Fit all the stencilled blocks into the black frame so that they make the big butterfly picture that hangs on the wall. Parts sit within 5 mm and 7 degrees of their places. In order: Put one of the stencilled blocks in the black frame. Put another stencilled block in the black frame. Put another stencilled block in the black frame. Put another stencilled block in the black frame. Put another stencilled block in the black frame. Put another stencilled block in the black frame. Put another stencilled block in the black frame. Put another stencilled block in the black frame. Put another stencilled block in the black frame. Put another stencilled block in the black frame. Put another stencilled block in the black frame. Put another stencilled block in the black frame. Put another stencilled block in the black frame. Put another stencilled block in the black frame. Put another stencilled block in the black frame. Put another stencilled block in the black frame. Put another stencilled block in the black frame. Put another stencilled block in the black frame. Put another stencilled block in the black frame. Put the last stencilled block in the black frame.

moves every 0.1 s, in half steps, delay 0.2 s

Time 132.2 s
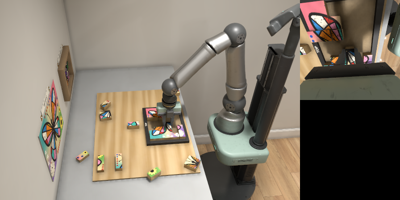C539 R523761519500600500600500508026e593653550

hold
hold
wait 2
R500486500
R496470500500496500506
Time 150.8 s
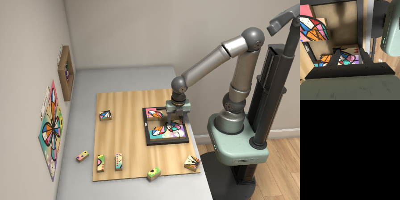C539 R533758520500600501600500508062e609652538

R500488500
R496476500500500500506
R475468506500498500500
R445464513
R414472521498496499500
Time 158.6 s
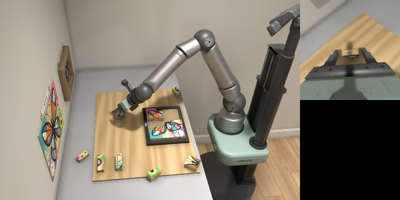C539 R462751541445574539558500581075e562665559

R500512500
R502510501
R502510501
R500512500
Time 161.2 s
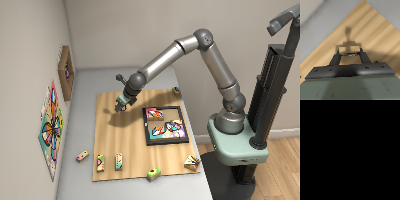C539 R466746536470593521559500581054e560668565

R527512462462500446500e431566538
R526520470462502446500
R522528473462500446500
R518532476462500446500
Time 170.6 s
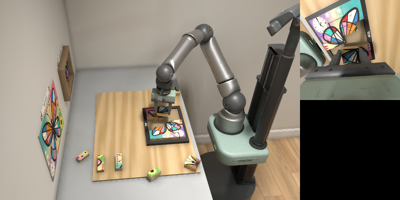C539 R518748527499600500401499512054e569678600

R522518500500484500500
R509512500
hold
R500502500
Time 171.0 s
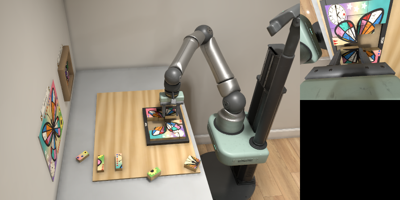C539 R526752527500600500400500491054e571682606

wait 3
R498502499
R496504498
R496506498
R498508499500502500500
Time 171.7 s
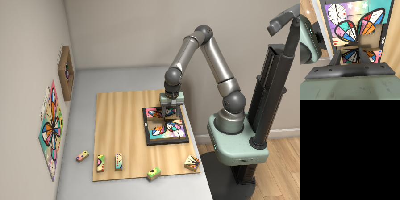C539 R526753527500600500400500491054e570682605

R500510500
R501512498
R500512500
R500510500
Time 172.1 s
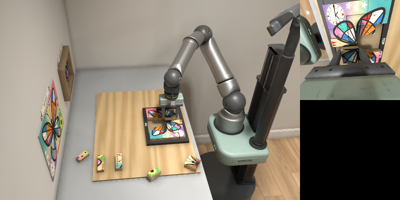C539 R526755527500600500400500492054e569682605

R500506500
R498504499
R498504499
R499506497
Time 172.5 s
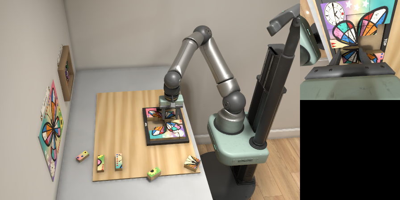C539 R526757527500600500400500492054e569682605

R501508498
R500510500
R500510500
R500510500
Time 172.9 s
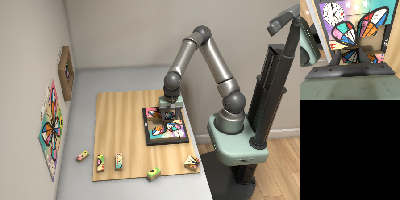C539 R526758527500600500400500492054e568682605

R500508500
R500506500
R500504500
R500504500
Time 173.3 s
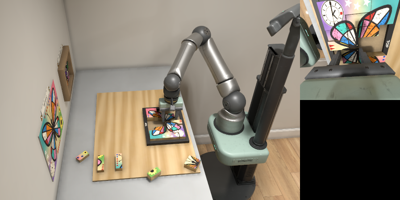C539 R526760527500600500400500492054e568683605

hold
hold
R500500500500500500510
R500500500500500500508
hold
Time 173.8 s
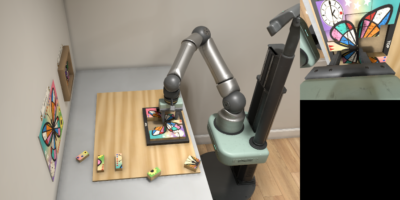C539 R526761527500600500400500492054e568683605

hold
hold
hold
R500478500
R496456498500500500478
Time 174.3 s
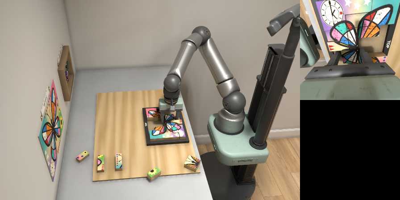C539 R526761527500600500400500492062e568683605

R479452488498504499500
R454460476496508500500e475500479
R429474463494512499500e453506468
R408486451489516499500e440510455
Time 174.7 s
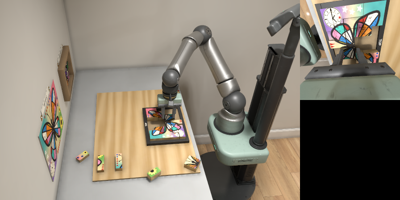C539 R522752525500600499400500494040e568681603

R398494444488520501500e435514451
R397498446488522503500e434520453
R396500445486526502500e438524454
R396500445483528503500e441526452
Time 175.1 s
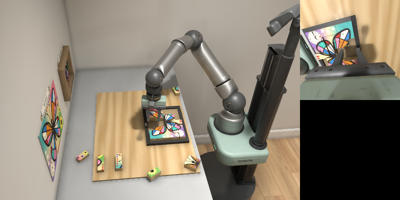C539 R499749513499600490400500509040e552685592

R394500444484530506500e446528451
R394500444483532507500e448530451
R394500444483532507500e452532448
R394500444483532507500e454532444
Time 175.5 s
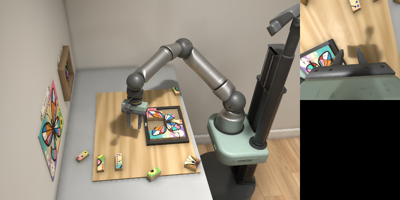C539 R479749502495598481404500528040e543689584

R392500443485530508500e454534438
R391500445484528510500e456538434
R393500446487526509500e459542424
R392502448489524508500e461548410
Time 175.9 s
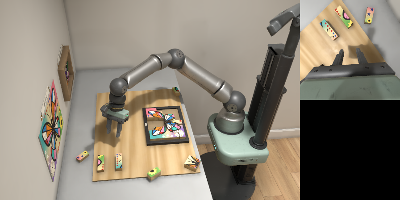C539 R453749489483594471414501551040e529699567

R398516449491520509500e464554405
R408528456494516508500e471560404
R437536469495512506500
R466538483496508505500
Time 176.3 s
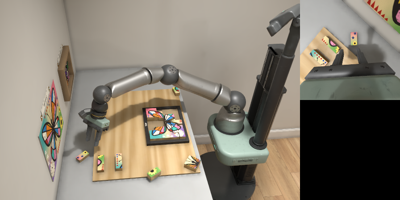C539 R431752478474591468423500564040e521711546

R484526497
R495516496
hold
hold
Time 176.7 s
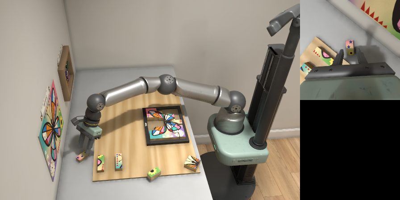C539 R427758476471590467425500566040e520715542

R499500502
hold
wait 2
R502508501
R503518504
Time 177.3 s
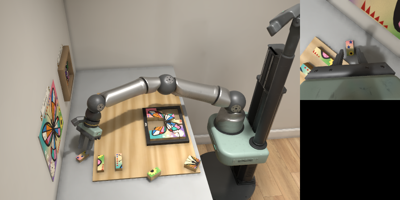C539 R426758476471590467425500566040e520715543

R501522503
R500520500
R500514500
R500508500
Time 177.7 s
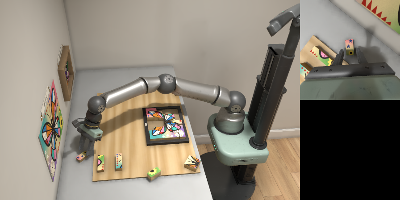C539 R427762476471590467425500566040e519716544

R500504500
hold
R500500500500500500480
R500500500
